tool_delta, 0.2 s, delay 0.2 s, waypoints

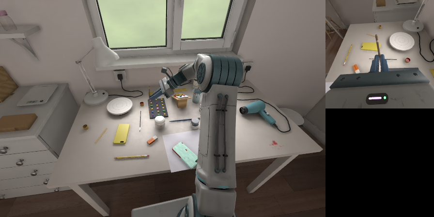R -59 488 623, -80 58 -15, -19 -1 98, 5. Base. Head -11 42. Camera 1421, 0 67 74, 100 0 0

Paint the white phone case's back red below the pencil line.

R483398474521497486495 B500500500
